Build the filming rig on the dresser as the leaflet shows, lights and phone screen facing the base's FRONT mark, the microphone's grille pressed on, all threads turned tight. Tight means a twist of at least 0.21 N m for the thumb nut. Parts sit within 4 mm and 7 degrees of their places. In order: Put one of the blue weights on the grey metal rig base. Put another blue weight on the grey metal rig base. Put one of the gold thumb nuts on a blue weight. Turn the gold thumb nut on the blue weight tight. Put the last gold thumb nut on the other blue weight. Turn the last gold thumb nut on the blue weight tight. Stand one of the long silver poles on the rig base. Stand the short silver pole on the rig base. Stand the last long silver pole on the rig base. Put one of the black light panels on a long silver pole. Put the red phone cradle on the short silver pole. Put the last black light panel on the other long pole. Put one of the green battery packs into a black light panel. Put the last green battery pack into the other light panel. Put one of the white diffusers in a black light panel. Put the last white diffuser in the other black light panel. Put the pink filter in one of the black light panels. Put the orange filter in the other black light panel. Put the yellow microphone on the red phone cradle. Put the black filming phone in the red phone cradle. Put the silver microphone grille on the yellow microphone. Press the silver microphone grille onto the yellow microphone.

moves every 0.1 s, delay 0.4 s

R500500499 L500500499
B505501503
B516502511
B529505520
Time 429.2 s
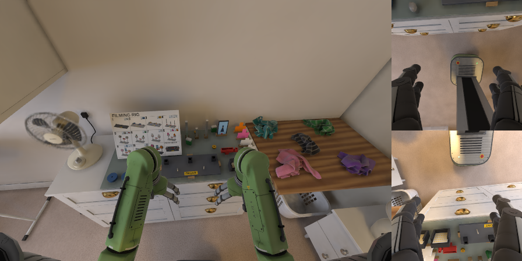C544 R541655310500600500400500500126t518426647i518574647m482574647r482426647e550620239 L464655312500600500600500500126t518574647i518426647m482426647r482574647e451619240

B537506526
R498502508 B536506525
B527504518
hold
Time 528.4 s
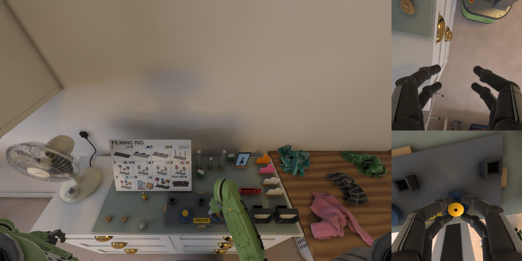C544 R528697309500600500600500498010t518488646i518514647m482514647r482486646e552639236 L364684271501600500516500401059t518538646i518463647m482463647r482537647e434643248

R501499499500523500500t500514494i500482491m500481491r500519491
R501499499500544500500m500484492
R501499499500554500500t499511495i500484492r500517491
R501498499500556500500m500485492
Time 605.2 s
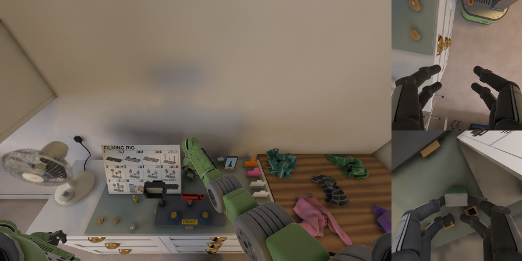C544 R496707369500600500412500548032t518476646i518524646m482505640r482493640e525621301 L364687270501600500516500401059t518538646i518463647m482463647r482537647e434647247

R509480496500498500500t500517495i500476492m500495499r500505498
R513468490500496500500t500513496i500480494m500499500r500500499
R513457483500494500500t500510497i500484496m500503501r500497501
R505450479501493500500t500508498i500488497m500506502r500494502
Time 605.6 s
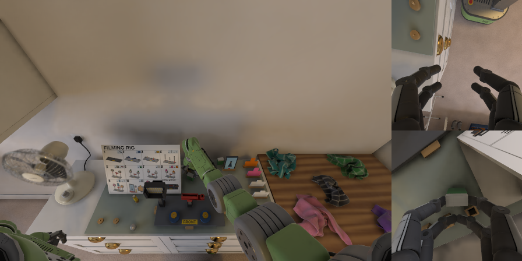C544 R496705369500600500412500547032t518477646i518525646m482505641r482494641e526622300 L364687270501600500516500401059t518538646i518463647m482463647r482537647e434647247

R494446478501492499500t500507498i500490497m500508502r500493502
R484445478500491499500t500506498m500507502r500494502
R477447479500491499500
R473449480499491499500t500509497i500486496m500498499r500502499
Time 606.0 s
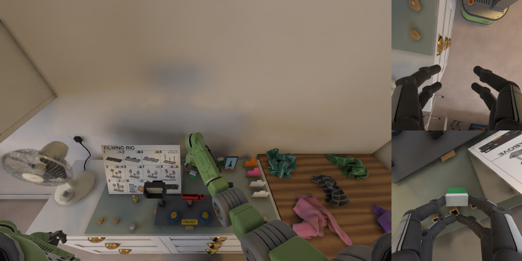C544 R500688363499600502408499540033t518476647i518525647m482508642r482491642e530629290 L364687270501600500516500401059t518538646i518463647m482463647r482537647e433647247

R470450480499490499500t500514496i500481494m500491497r500509497
R468451480499490500500t500517494i500477492m500488495r500512495e483462498 Le500501500
R465453480498490500500e482452497 Le500502500
R462457479498491499500t500514495i500480493m500497499r500502499e480450497 Le499502500
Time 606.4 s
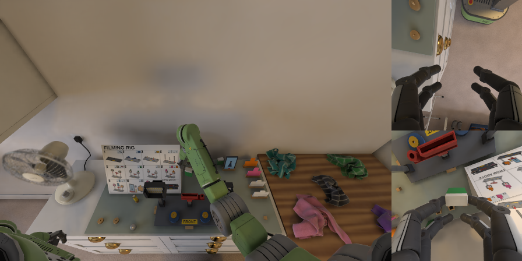C544 R489662353500600503403500526033t518476647i518525646m482513643r482487644e526625287 L364687271501600500516500401059t518538646i518463647m482463647r482537647e434647247

R460462479498492499500t500512496i500483495m500501501r500498501e479453497 Le499502500
R459472480499493500500t500510497i500484496m500503502r500497502e478464497 Le499502500
R460485482499493501500t500509497i500486496m500504502r500496502
R469507486499494501500i500487497
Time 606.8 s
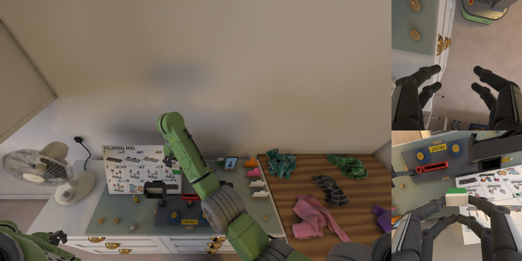C544 R475646346501600501401501513032t518476647i518525646m482506641r482493641e518607286 L364687271500600500516500401059t518538646i518463647m482463647r482537647e433648248

R480525490500496500500t500508498i500488497m500503501r500496501
R492531495500498500500
R499526498500499501500i500487496r500499500
R501515498t500509498i500485496m500499500r500501500
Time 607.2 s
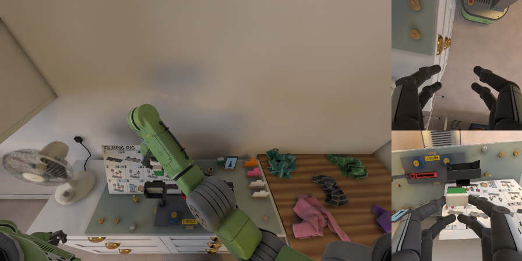C544 R459640339501600500400501503033t518476647i518525647m482510643r482489643e510598285 L364687271501600500516500401059t518538646i518463647m482463647r482537647e434648248

Rt500510497
hold
Rt500509497i500487496m500501500
Rt500508498i500488497r500498501
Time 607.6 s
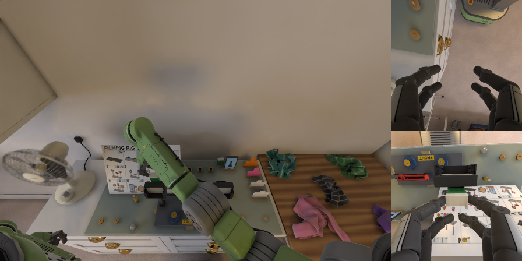C544 R456651337501600500400501500033t518476647i518525647m482511643r482487644e508605284 L364687271500600500516500401059t518538646i518463647m482463647r482537647e434648247

Ri500489497m500503501
R503501499500500501500t500507498r500497501
R504505499499499502500i500490497
R504510498498499502500
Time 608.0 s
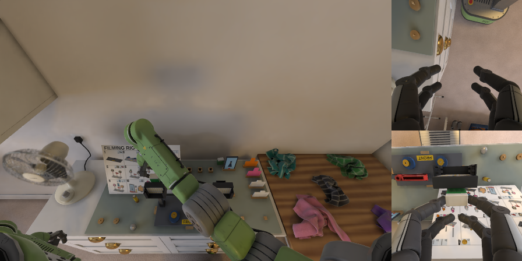C544 R456651337501600500400501501033t518476647i518525647m482511643r482488644e508605284 L364687271501600500516500401059t518538646i518463647m482463647r482537647e434648248

R503513498t500508498i500489497r500500499
R501515499t500509497i500487496m500499499r500502499
R501517499m500498499
R501514498t500510497i500486496m500497499r500503499
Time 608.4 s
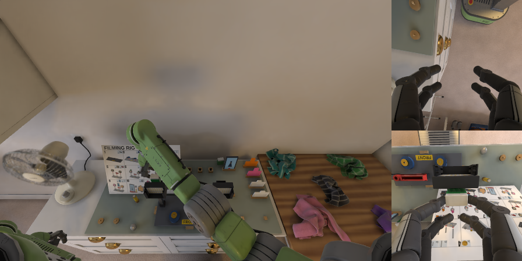C544 R456654337499600498400499500033t518476647i518525647m482513644r482486645e510607284 L364687271501600500516500401059t518538646i518463647m482463647r482537647e434648248

R501506499i500484496m500497499r500503499
R501501499t500511497i500484495r500503499
Ri500485496r500501500
Rt500510497i500486496m500501500
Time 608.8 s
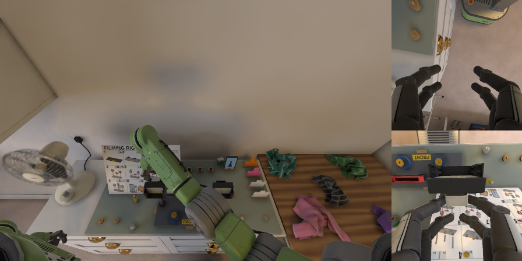C544 R456660337499600498400499500033t518476647i518525647m482511643r482487644e510611283 L364687271501600500516500401059t518538646i518463647m482463647r482537647e434648247

Rt500509498i500487497m500502501r500498501
Rt500505499i500493498m500501500r500499500
Rt500501500i500499500m500499500r500501500
Rt500499500i500501500m500500499r500500499
Rt500498500i500501500m500501500r500499500
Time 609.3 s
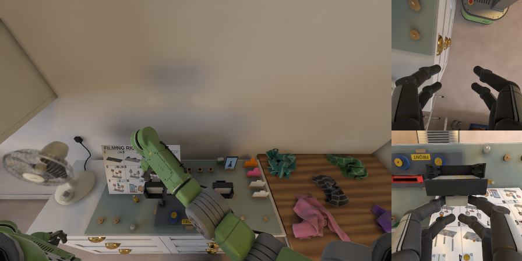C544 R456661337499600498400499500034t518475647i518526647m482510643r482489643e510612284 L364687271501600500516500401059t518538646i518463647m482463647r482537647e434648248

Rt500498500i500502500m500503500r500497500
Rt500497500i500502500m500503501r500496501
Rt500493499i500508499m500515502r500485502
Ri500507500m500518503r500483503
Ri500505500m500516503r500485503
Rt500499500i500501500m500510501r500491501
Ri500499500m500505501
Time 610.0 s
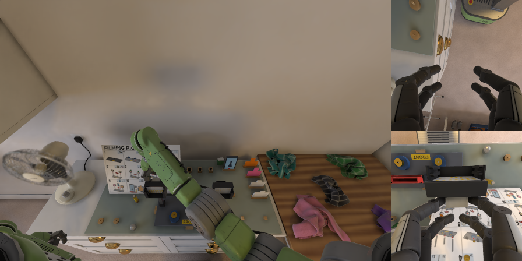C544 R456661337499600498400499500040t518472647i518528647m482513643r482486643e510612284 L364687271501600500516500401059t518538646i518463647m482463647r482537647e434648248

Rr500497500
R501494499
R502484499m500501500
R502475499t500502500i500497500m500497500r500502500
